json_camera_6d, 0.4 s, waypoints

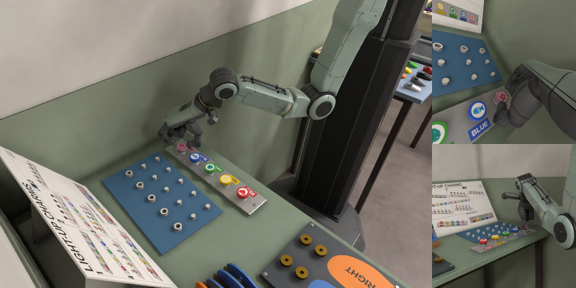R -110 4 1036, -3 76 65, -98 -14 11, 22, tips 22 28 128, 22 85 130, 8 53 88, -13 48 78. Camera 1535, 1 -76 -65
{"arm": {"position": [-0.110, 0.004, 1.036], "rotation": [-0.174, 0.639, -0.749, -0.984, -0.136, 0.113], "gripper": 0.022, "thumb": [0.022, 0.028, 0.128], "index": [0.022, 0.085, 0.130], "middle": [0.008, 0.053, 0.088], "ring": [-0.013, 0.048, 0.078]}}

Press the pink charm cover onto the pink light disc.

{"arm": {"position": [-0.111, -0.001, 1.036], "rotation": [-0.174, 0.639, -0.749, -0.984, -0.136, 0.113], "gripper": 0.021, "thumb": [0.022, 0.028, 0.128], "index": [0.022, 0.084, 0.130], "middle": [0.008, 0.053, 0.090], "ring": [-0.013, 0.048, 0.080]}}
